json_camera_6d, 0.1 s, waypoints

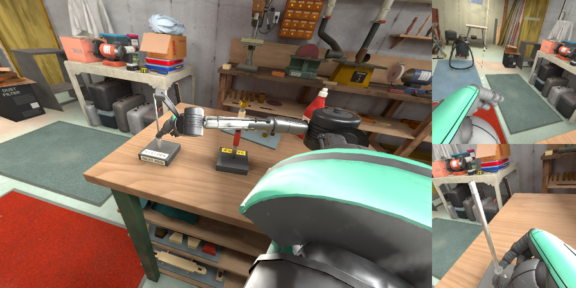R -200 -38 573, -76 45 46, 15 -58 80, 2, tips 16 35 124, 15 60 126, 7 44 68, -10 41 60, -22 40 55. L -351 -19 122, 4 13 99, 93 35 -9, 96, tips 15 12 123, 21 -106 124, 4 -106 125, -13 -107 122, -28 -104 102. Base. Head -52 30. Camera 1320, 9 -82 -56
{"right": {"position": [-0.200, -0.038, 0.573], "rotation": [-0.630, -0.681, -0.375, 0.147, -0.578, 0.803], "gripper": 0.002, "thumb": [0.016, 0.035, 0.124], "index": [0.015, 0.060, 0.126], "middle": [0.007, 0.044, 0.068], "ring": [-0.010, 0.041, 0.060], "little": [-0.022, 0.040, 0.055]}, "left": {"position": [-0.351, -0.019, 0.122], "rotation": [0.356, -0.928, 0.109, 0.934, 0.348, -0.086], "gripper": 0.096, "thumb": [0.015, 0.012, 0.123], "index": [0.021, -0.106, 0.124], "middle": [0.004, -0.106, 0.125], "ring": [-0.013, -0.107, 0.122], "little": [-0.028, -0.104, 0.102]}, "base": [0.000, 0.000, 0.000], "head": [-0.908, 0.522]}

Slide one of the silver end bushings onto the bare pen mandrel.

{"right": {"position": [-0.201, -0.031, 0.578], "rotation": [-0.630, -0.681, -0.374, 0.148, -0.578, 0.803], "gripper": 0.000, "thumb": [0.016, 0.042, 0.122], "index": [0.017, 0.056, 0.125], "middle": [0.006, 0.044, 0.068], "ring": [-0.010, 0.041, 0.061], "little": [-0.022, 0.040, 0.055]}, "left": {"position": [-0.351, -0.019, 0.122], "rotation": [0.356, -0.928, 0.109, 0.934, 0.348, -0.086], "gripper": 0.096, "thumb": [0.015, 0.012, 0.123], "index": [0.021, -0.106, 0.124], "middle": [0.004, -0.106, 0.125], "ring": [-0.013, -0.107, 0.122], "little": [-0.028, -0.104, 0.102]}, "base": [0.000, 0.000, 0.000], "head": [-0.907, 0.522]}
